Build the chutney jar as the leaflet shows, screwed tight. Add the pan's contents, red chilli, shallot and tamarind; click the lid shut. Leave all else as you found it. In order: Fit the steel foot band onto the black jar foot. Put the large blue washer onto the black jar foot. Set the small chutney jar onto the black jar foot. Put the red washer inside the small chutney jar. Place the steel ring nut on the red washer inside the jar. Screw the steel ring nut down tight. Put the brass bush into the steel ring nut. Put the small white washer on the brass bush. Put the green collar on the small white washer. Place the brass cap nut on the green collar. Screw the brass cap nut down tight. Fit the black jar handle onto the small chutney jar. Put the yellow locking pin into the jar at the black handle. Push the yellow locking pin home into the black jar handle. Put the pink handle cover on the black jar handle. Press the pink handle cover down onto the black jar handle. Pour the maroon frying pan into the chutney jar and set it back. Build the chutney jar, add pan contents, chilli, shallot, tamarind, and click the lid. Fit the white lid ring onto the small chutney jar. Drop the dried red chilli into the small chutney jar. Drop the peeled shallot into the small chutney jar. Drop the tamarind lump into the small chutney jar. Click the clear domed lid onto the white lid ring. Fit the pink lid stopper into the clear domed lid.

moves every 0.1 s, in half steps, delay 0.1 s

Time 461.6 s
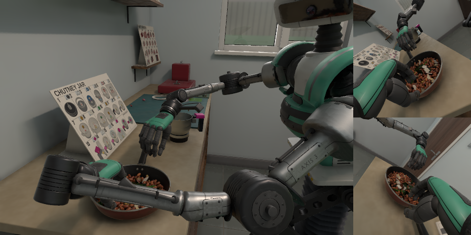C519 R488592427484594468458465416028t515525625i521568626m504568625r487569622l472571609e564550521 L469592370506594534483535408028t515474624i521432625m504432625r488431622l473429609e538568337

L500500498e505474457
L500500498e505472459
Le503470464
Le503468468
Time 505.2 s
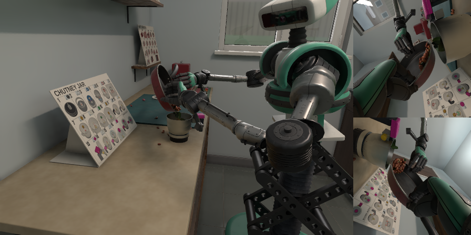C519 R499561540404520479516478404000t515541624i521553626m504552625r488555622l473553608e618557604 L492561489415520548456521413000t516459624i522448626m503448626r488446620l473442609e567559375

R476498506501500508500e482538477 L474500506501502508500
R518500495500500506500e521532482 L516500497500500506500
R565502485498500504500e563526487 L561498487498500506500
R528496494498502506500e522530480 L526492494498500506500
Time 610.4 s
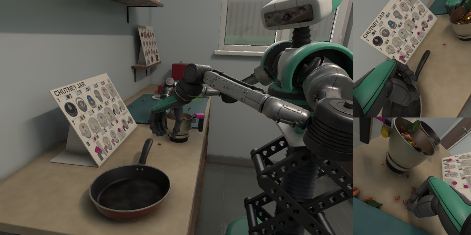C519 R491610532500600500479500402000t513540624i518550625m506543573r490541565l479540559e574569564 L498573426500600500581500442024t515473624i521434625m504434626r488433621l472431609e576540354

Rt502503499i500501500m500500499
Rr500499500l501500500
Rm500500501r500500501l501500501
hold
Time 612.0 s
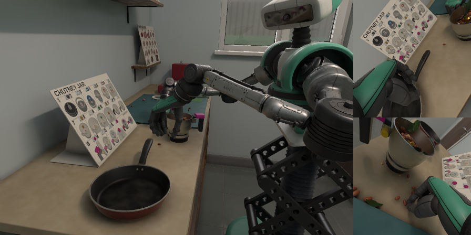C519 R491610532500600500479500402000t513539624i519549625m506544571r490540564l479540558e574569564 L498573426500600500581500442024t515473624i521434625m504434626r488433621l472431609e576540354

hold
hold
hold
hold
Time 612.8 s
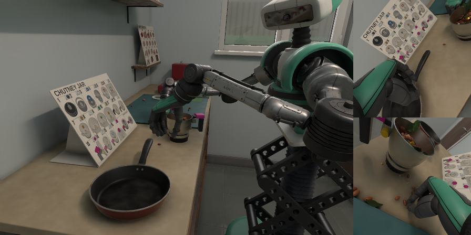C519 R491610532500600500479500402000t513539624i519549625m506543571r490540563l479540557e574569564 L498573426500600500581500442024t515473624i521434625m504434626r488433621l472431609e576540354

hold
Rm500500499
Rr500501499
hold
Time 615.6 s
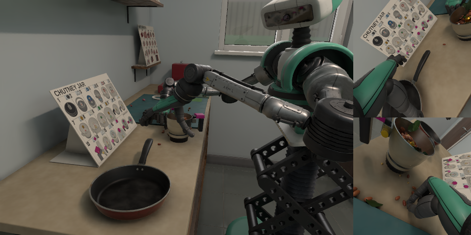C519 R491610532500600500479500402000t512539624i518549625m506544571r490541564l479539557e574569564 L498573426500600500581500442096t516537606i521370607m504370608r487369604l470377586e576540354

hold
Ri500502500m500500499
hold
hold
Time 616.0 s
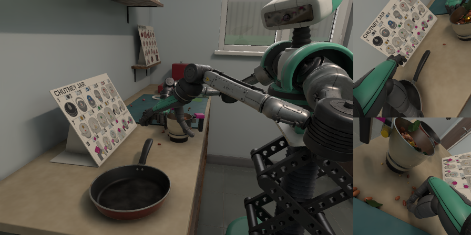C519 R491610532500600500479500402000t512539624i518549625m506544571r490541563l479539557e574569564 L498573426500600500581500442096t516537606i521370607m504370608r487369604l470377586e576540354

hold
Rt501503499i500502500
hold
hold
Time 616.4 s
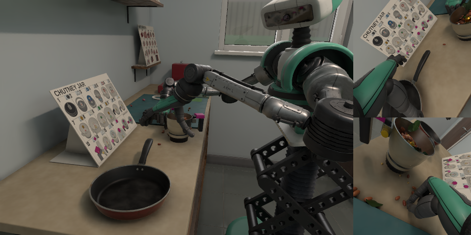C519 R491610532500600500479500402000t512539624i518549625m506544570r490541563l479539557e574569564 L498573426500600500581500442096t516537606i521370607m504370608r487369604l470377586e576540354

hold
Rr500500499l500501499
hold
Ri500502500m500500499
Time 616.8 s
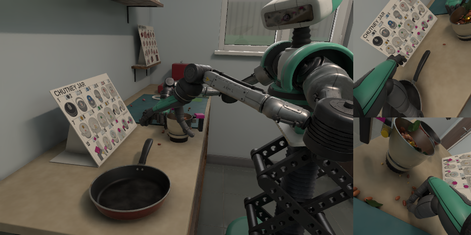C519 R491610532500600500479500402000t512539624i518549625m506544570r490541563l479540556e574569564 L498573426500600500581500442096t516537606i521370607m504370608r487369604l470377586e576540354

hold
Ri501502500
Rt501504498i501501499m500500499r499500499
Rl500500499
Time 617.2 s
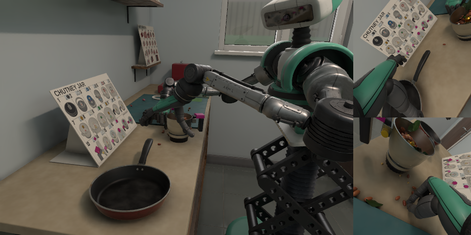C519 R491610532500600500479500402000t512539624i519549625m506544570r490541562l479540556e574569564 L498573426500600500581500442096t516537606i521370607m504370608r487369604l470377586e576540354

Ri500501500m500500499r500501498
Rt501503499i500502500
hold
hold
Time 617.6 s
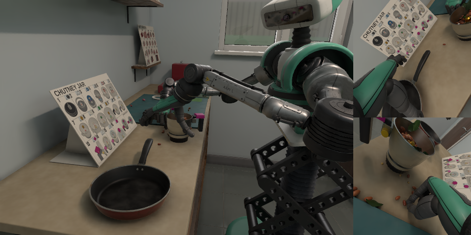C519 R491610532500600500479500402000t512539623i519548625m506544569r490541560l479540555e574569564 L498573426500600500581500442096t516537606i521370607m504370608r487369604l470377586e576540354

hold
hold
hold
R500496500i500503500 L501500514500506502500t499498501i500501501m500502501r500502502l500502502
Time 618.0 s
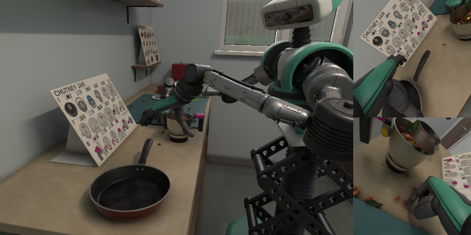C519 R491610532500600500479500402000t512539623i519548625m506544568r490542560l479540555e574569564 L498573426500600500581500442096t516537606i521370607m504370608r487369604l470377586e576540354

R500492500500498500500t501501499i500504500m500500501r500499501 L504500528498510502500t499497503i499500500m500501500r500505505
R492492503t501498500i500508501m500500503r500500502l500500502 L505500534498512504500t500494505i500503502m500502501r500505504
R486496503t501495500i499512502m500500505 L505502540498516504500t500499501i500502502m500501502r500502501l500498498
Rt501495501i499513502m500500505r500500502 L509502557497524506500t500498501i500502501m500500501r500501501
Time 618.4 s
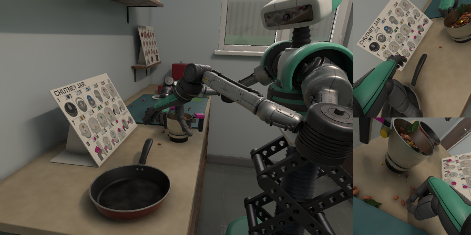C519 R490609532500600500480500402000t513538623i519550625m506544570r490541562l478540556e573569564 L499573432498600499577501436096t515533610i521372608m504372609r487374608l471381591e574543355

Rt501497501i499508501r500500502l500500502 L512502575497530508500t500489507i500506504m500503502
Rt501500501i499504500 L513502587497534508500t500498502i500501500m500501500
Ri499502499r499500502 L513502591495536510500t500492505i500505503m500504502
Rt501502500i499502499 L513502591495536510500t500505497i500499500m500501501
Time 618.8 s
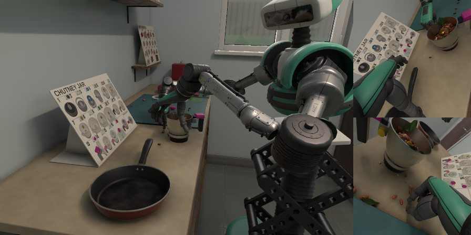C519 R489609532500600500480500402000t514534624i518555627m506544574r490541564l478540558e572568563 L501574448492600498560503420096t515527613i521376611m504373611r488374609l471379588e566552363

Ri499503499l501499501 L515502589497536510500t500498501i500501501
Ri499503499r500499501 L513504589497536510500t500491505i500504502m500503501
Rt500501500i499502499 L513504589497536510500t500502499i500499500m500499500
Rt500501500 L513502589497536510500t500499501i500501501m500501501
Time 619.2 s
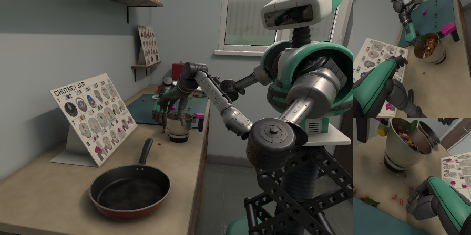C519 R489609532500600500480500402000t515536624i517556625m506544574r490541565l479539559e572568563 L503574467484599498537504407096t515523616i521379613m504376612r488374609l471379588e556558375

Rt500501500 L513502589497536510500t500509495i500497499m500499501
Rt500501500 L515502589497536510500
Ri500499500 L515502587497536510500i500498499m500499500
L512502579497532508500
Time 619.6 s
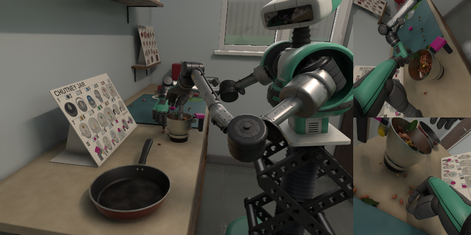C519 R489609532500600500480500402000t515537624i516557626m506544574r490540566l479539559e572568563 L506575486477597500511503401096t515530612i521376612m504375613r488374609l471379588e547561389

L510502567497528508500
Rt500501500 L508502550498520506500
L507500534500514504500
R500498500 L504500526500512504500
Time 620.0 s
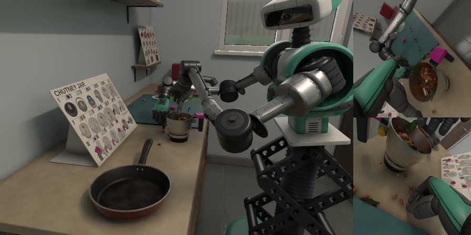C519 R489609532500600500480500402000t515537624i516556626m506544574r490540566l479539559e572568563 L507575499472596503492500400096t515531612i521375611m504375613r488374609l471379588e542561401

L504500524500510504500
L503500516500506502500
R500500500
hold
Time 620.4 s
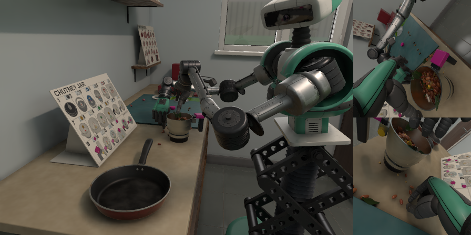C519 R489609532500600500480500402000t515538624i516556626m506544574r490540566l479539559e572568563 L508576503470595504486500401096t515531612i521375611m504375613r488374609l471379588e541561405

hold
hold
hold
hold
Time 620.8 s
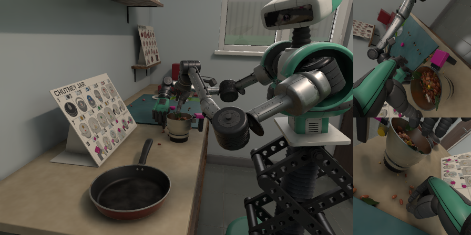C519 R489609532500600500480500402000t515538624i516556626m506544574r490540566l479539559e572568563 L508576503471595504486500401096t515531612i521375611m504375613r488374609l471379588e541561405

hold
hold
hold
hold
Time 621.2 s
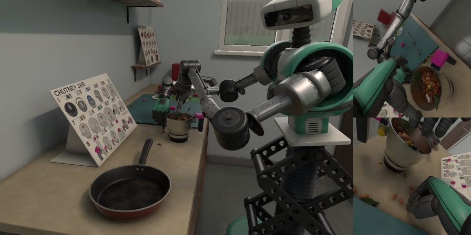C519 R489609532500600500480500402000t515538624i516556626m506544574r490540566l479539559e572568563 L508576503471595504486500401096t515531612i521375611m504375613r488374609l471379588e541561405

hold
L498516498
L498534498
L498540498
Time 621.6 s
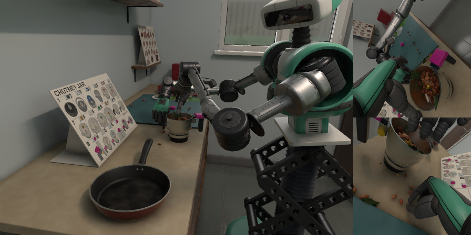C519 R489609532500600500480500402000t515538624i516556626m506544574r490540566l479539559e572568563 L508578503471595504486500401096t515531612i521375611m504375613r488374609l471379588e541561405

L500534498
L500530498
L500526500
L500524500
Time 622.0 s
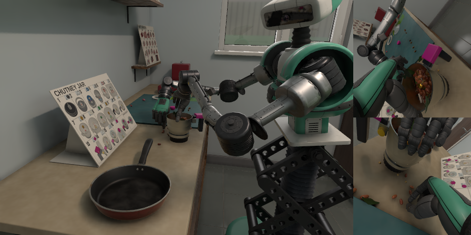C519 R489609532500600500480500402000t515538624i516556626m506544574r490540566l479539559e572568563 L507585503471595504486500401096t515531612i521375611m504375613r488374609l471379588e543564403

L500522500
L500514500
hold
L502500500
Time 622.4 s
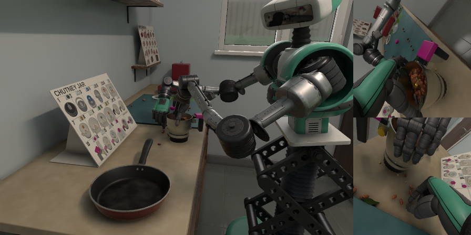C519 R489609532500600500480500402000t515538624i516556626m506544574r490540566l479539559e572568563 L507589503471595504486500401096t515531612i521375611m504375613r488374609l471379588e544566403

hold
hold
Lt500498502i500502502m500503502r500503502l501503503
Lt500492505i500508506m500508506r500509506l501507507
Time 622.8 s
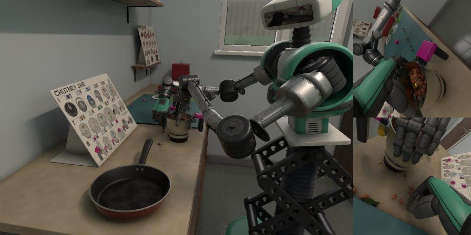C519 R489609532500600500480500402000t515538624i516556626m506544574r490540566l479539559e572568563 L507589503471595504486500401096t515531612i521375611m504375613r488374609l471379588e544566403

Lt500488508i500512509m500512509r500513509l501511510
Lt500494504i500513508m500512508r500512508l501511509
Lt501504497i500513508m500513507r500512507l500511508
Lt501504496i500503501m500505501r500506503l500505504
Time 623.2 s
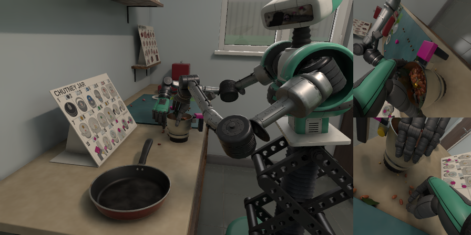C519 R489609532500600500480500402000t515538624i516556626m506544574r490540566l479539559e572568563 L507589503471595504486500401096t514526616i521385619m504388622r488388619l472391599e544566403

Lt500496501i500504501m500499499
Lt499492504i500502500
Lt500490505i500503501m500499499r500501501l500501501
Lt500494503
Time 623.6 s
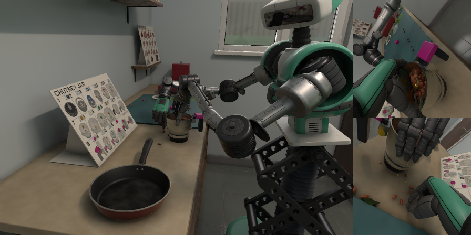C519 R489609532500600500480500402000t515538624i516556626m506544574r490540566l479539559e572568563 L508589503471595504486500401096t515524616i521387620m504389622r488392621l472395602e544566403

Li500507503m500503501r500503501l500501501
Lt500498501i500508504m500503502
Lt501496501i500508504m500503502r500503500l500502501
Lt501494502i500509504m500503502
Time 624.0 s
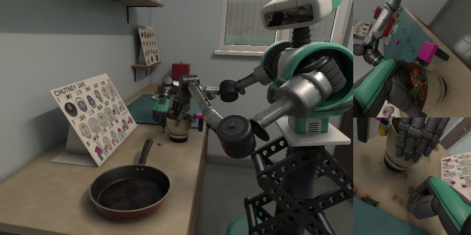C519 R489609532500600500480500402000t515538624i516556626m506544574r490540566l479539559e572568563 L508589503471595505486501401096t514520618i521388621m504392623r488395622l472397603e544566403

Lt501493503i500511505m500504502r500502500l500501500
L500504496498500500500t500492503i500513505r500502500
Lt500490503i500516506m500504501r500503500l499500500
Lt500488503i500519507m500505500r500503500l499499500
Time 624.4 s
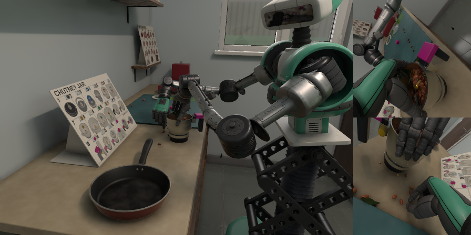C519 R489609532500600500480500402000t515538624i516556626m506544574r490540566l479539559e572568563 L508588503471595505486501401096t515517620i521385620m504395625r488398622l473402606e544566403

Lt500488503i500520507
L498506498t500486503m500506500r500502500
Lt500485504i500522508r500503500
Lt499484504m500507501
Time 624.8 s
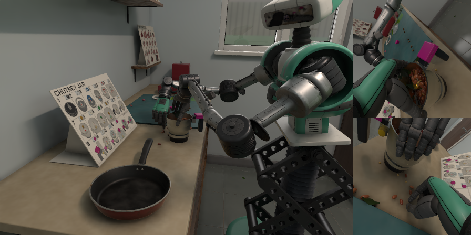C519 R489609532500600500480500402000t515538624i516556626m506544574r490540566l479539559e572568563 L508588503471595504486500401096t516516620i521385620m504395625r488399621l472401605e544566403

Lt499482504i500523508r500503501
hold
Lt500479504i500525508m500508500r500504501l500501500
Lt500478504r500503500
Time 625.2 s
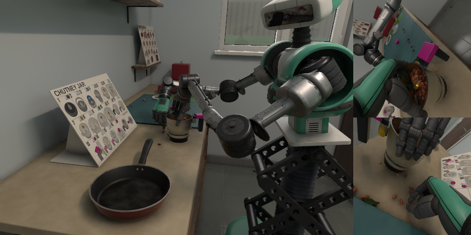C519 R489609532500600500480500402000t515538624i516556626m506544574r490540566l479539559e572568563 L508588503471596504486500401096t516517620i521384620m504396625r488399622l472401605e544566403

Lt500476504i499526508
Lt499476504m500509501
Lt499475504i499526508m500510501r500504501
Lt499474504i500527508r500505501
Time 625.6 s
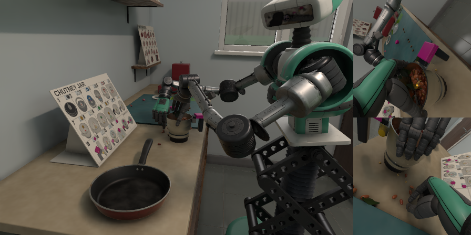C519 R489609532500600500480500402000t515538624i516556626m506544574r490540566l479539559e572568563 L508588503471596504486500401096t516515620i521386620m504396625r487399621l472402605e544566403

L498504498t499473504
Lt499471504i500529508m500511501
L498502500
Lt499469504i499529508
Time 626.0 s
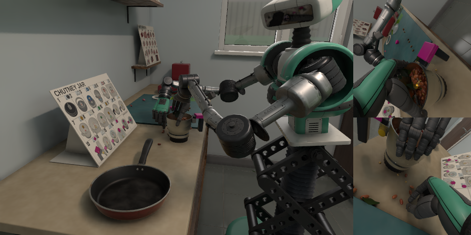C519 R489609532500600500480500402000t515538624i516556626m506544574r490540566l479539559e572568563 L507588503471596504486500401096t516515620i521386621m504396625r487400622l472402605e544566403

L500500498
L500498498t499467504i499530508m500512501
L498494500
L500490500
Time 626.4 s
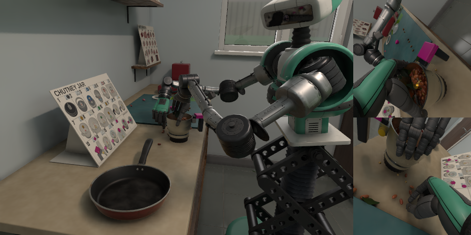C519 R489609532500600500480500402000t515538624i516556626m506544574r490540566l479539559e572568563 L507588503471596504486500401096t517515621i521386620m504396625r487400622l472402605e544566403

L500484500
L500478500
L500474502
L502478502
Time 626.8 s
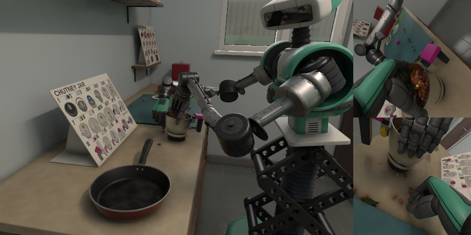C519 R489609532500600500480500402000t515538624i516556626m506544574r490540566l479539559e572568563 L507586503471596504486500401096t517515621i522387621m503396625r487400622l472402605e543565403

L504482500
hold
hold
L500494500
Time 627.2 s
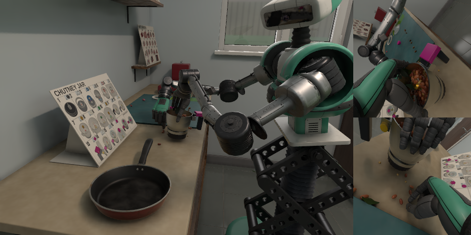C519 R489609532500600500480500402000t515538624i516556626m506544574r490540566l479539559e572568563 L507584503471595504486500401096t517515621i522386621m503395626r487400622l472402605e543564404

hold
hold
hold
Lt498466503
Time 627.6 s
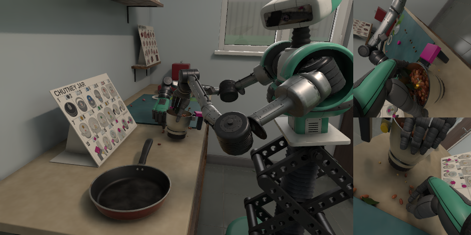C519 R489609532500600500480500402000t515538624i516556626m506544574r490540566l479539559e572568563 L507583503471595504486500401096t518515621i522386621m503395626r487399622l472402605e543564404

hold
hold
hold
hold
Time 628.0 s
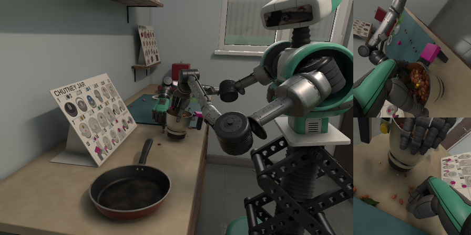C519 R489609532500600500480500402000t515538624i516556626m506544574r490540566l479539559e572568563 L507584503471595504486500401096t519514622i522385620m503393625r487398621l472402605e543564404

Lt497460504i499537507m501520500r501506501l500504502
hold
hold
hold
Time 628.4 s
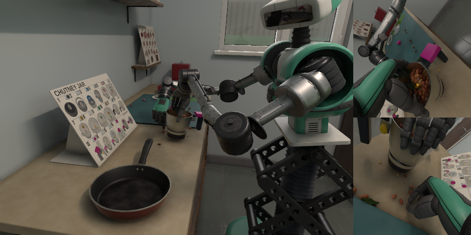C519 R489609532500600500480500402000t515538624i516556626m506544574r490540566l479539559e572568563 L507584503471595504486500401096t520517621i522389621m503394625r487398621l472405607e543564404

hold
hold
hold
hold
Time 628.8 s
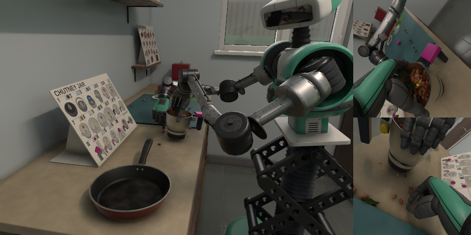C519 R489609532500600500480500402000t515538624i516556626m506544574r490540566l479539559e572568563 L507584503471595504486500401096t519517621i522390621m503394625r487398621l472406607e543564404

hold
hold
hold
hold
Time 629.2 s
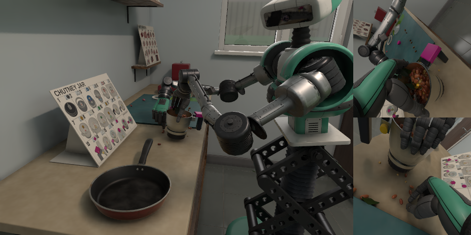C519 R489609532500600500480500402000t515538624i516556626m506544574r490540566l479539559e572568563 L507584503471595504486500401096t519517621i522390621m503394625r487398621l472406607e543564404

hold
hold
hold
hold
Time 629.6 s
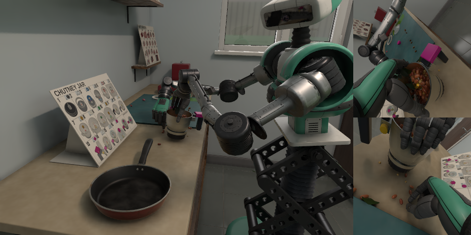C519 R489609532500600500480500402000t515538624i516556626m506544574r490540566l479539559e572568563 L507584503471595504486500401096t519517621i522390621m503394625r487398621l472406607e543564404

hold
hold
hold
hold
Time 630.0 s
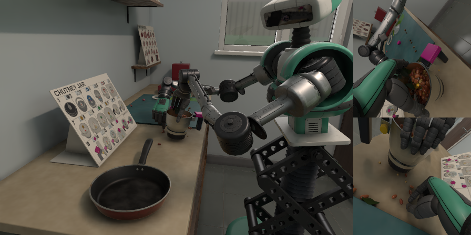C519 R489609532500600500480500402000t515538624i516556626m506544574r490540566l479539559e572568563 L507584503471595504486500401096t519517621i522390621m503394625r487399621l472406607e543564404

hold
hold
hold
hold
